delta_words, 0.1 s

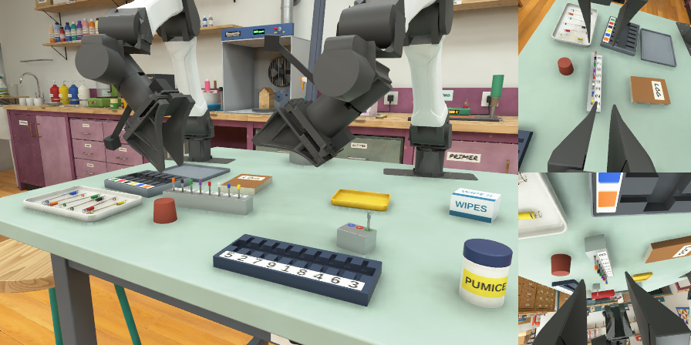R -162 132 649, 63 74 -25, 36 0 93, 54. L 4 79 586, -65 67 36, 47 -1 88, 21. Camera 205, 0 23 97, 100 1 0

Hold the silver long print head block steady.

R right 1 down 2 near 5 tipnear 1 ccw 2 L left 4 down 3 near 3 tipaway 1 ccw 1
